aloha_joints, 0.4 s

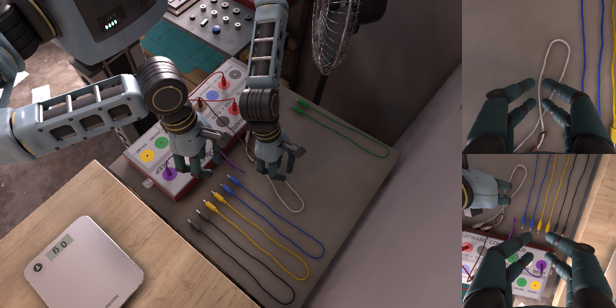R joints 97 46 -92 109 -93 83 -42, 491 -146 178, 20 5 -98, 26 -97 0, 18, tips 19 -17 131, 19 17 131, -19 17 131, -19 -17 131. L joints 90 6 -112 67 -101 60 -22, 592 4 35, 34 0 -94, 0 -100 0, 11, tips 19 13 131, 19 -14 131, -19 -12 131, -19 12 131. Torso joints 731. Base. Camera 745 -328 751, -34 35 -87, 77 64 -4
[1.564, 0.098, -1.961, 1.166, -1.764, 1.054, -0.382, 0.09, 0.019, 0.013, 0.131, 0.019, -0.014, 0.131, -0.019, -0.012, 0.131, -0.019, 0.012, 0.131, 1.699, 0.806, -1.607, 1.903, -1.629, 1.454, -0.731, 0.16, 0.019, -0.017, 0.131, 0.019, 0.017, 0.131, -0.019, 0.017, 0.131, -0.019, -0.017, 0.131, 0.731, 0.000, 0.000, 0.000]

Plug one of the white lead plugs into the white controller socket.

[1.538, 0.085, -1.973, 1.142, -1.777, 1.033, -0.381, 0.00, 0.019, 0.005, 0.129, 0.019, -0.003, 0.127, -0.019, -0.003, 0.128, -0.019, 0.002, 0.128, 1.699, 0.806, -1.607, 1.903, -1.629, 1.454, -0.731, 0.16, 0.019, -0.017, 0.130, 0.019, 0.017, 0.131, -0.019, 0.017, 0.131, -0.019, -0.017, 0.131, 0.731, 0.000, 0.000, 0.000]
